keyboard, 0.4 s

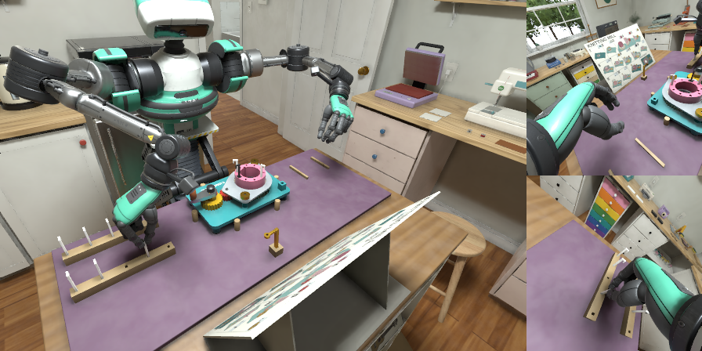R -242 469 409, 0 100 1, -79 0 -62, 0, tips 15 39 125, 17 54 126, 6 44 65, -10 42 58, -22 41 52. L 205 381 772, -37 88 -29, -21 23 95, 31, tips 15 -24 124, 23 -69 125, 6 -70 125, -10 -40 66, -22 -39 60. Base. Camera 558, 2 57 82, 100 -4 0

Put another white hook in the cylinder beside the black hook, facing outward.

R> d4 r31 w4 q3
